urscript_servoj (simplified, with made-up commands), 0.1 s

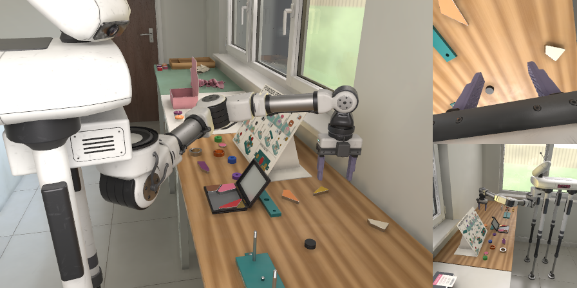R joints -45 99 82 83 81 99 72, 809 28 147, -1 -1 -100, 93 -36 0, 73. Torso joints 526. Base. Camera 179 -712 617, 32 87 -38, 94 -34 0
servoj([-0.7919, 1.7356, 1.4351, 1.4546, 1.4105, 1.7214, 1.2516])
rq_move(87)
set_torso([0.526])
set_base([0.000, 0.000, 0.0000])

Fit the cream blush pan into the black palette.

servoj([-0.6239, 1.6862, 1.4893, 1.2529, 1.4820, 1.6781, 1.6244])
